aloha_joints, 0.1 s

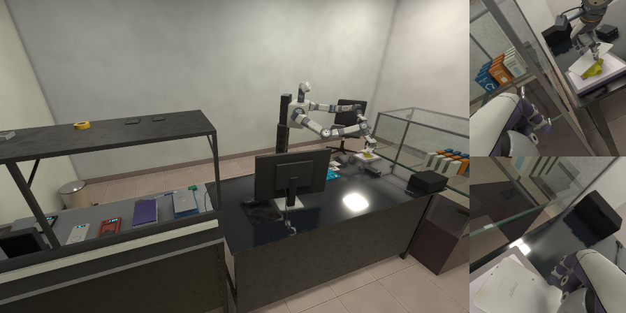R joints 65 16 -40 57 18 -84 47, 761 -236 845, -3 1 -100, 89 -46 -3, 37, tips 14 11 124, 15 80 122, 7 45 63, -10 43 56, -22 42 51. L joints 77 35 -64 82 83 -61 4, 664 93 938, -1 -21 -98, -76 63 -13, 21, tips 15 -21 124, 15 -72 125, 6 -43 74, -10 -40 66, -21 -40 59. Torso joints 585. Base. Camera 523 -2408 1710, -43 79 -45, 89 46 -3
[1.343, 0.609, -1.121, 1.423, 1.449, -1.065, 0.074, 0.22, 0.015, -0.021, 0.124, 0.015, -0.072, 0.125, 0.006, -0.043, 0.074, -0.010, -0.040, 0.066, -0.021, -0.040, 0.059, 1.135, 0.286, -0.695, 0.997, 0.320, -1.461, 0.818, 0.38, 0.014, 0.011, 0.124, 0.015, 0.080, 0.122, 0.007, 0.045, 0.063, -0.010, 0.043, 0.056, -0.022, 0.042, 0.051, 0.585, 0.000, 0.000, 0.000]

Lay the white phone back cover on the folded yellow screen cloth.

[1.343, 0.609, -1.121, 1.423, 1.449, -1.065, 0.074, 0.22, 0.015, -0.022, 0.124, 0.015, -0.073, 0.125, 0.006, -0.043, 0.074, -0.010, -0.041, 0.066, -0.021, -0.040, 0.059, 1.105, 0.284, -0.693, 0.977, 0.313, -1.414, 0.826, 0.23, 0.015, 0.021, 0.123, 0.016, 0.072, 0.121, 0.006, 0.044, 0.064, -0.010, 0.042, 0.057, -0.022, 0.042, 0.051, 0.585, 0.000, 0.000, 0.000]
